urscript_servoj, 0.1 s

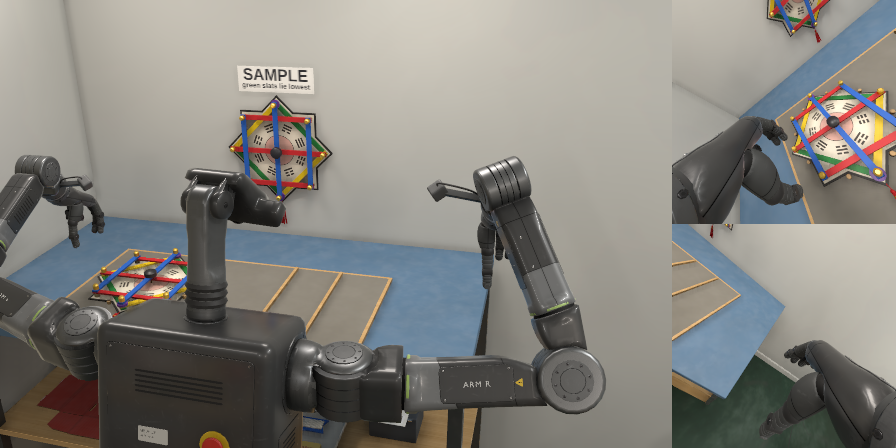R joints 105 81 -30 112 -85 115 -150, 365 -412 278, 0 0 -100, 100 0 0, 96, tips 15 -12 123, 21 106 124, 4 106 125, -13 107 122, -28 104 102. L joints 121 78 -81 78 88 -80 0, 536 544 171, 0 0 -100, -100 0 0, 70, tips 14 -4 124, 23 -89 125, 6 -89 125, -10 -41 66, -21 -39 59. Torso joints 139. Base. Camera -799 -479 853, 88 26 -39, 28 -96 -3
servoj([1.8331, 1.4107, -0.5297, 1.9587, -1.4919, 2.0021, -2.6252]) # right
rq_move(0) # right
set_thumb([0.015, -0.012, 0.123]) # right
set_index([0.021, 0.106, 0.124]) # right
set_middle([0.004, 0.106, 0.125]) # right
set_ring([-0.013, 0.107, 0.122]) # right
set_little([-0.028, 0.104, 0.102]) # right
servoj([2.1120, 1.3592, -1.4096, 1.3608, 1.5414, -1.3893, -0.0016]) # left
rq_move(69) # left
set_thumb([0.014, -0.004, 0.124]) # left
set_index([0.023, -0.089, 0.125]) # left
set_middle([0.006, -0.089, 0.125]) # left
set_ring([-0.010, -0.041, 0.066]) # left
set_little([-0.021, -0.039, 0.059]) # left
set_torso([0.139])
set_base([0.000, 0.000, 0.0000])

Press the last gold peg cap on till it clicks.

halt
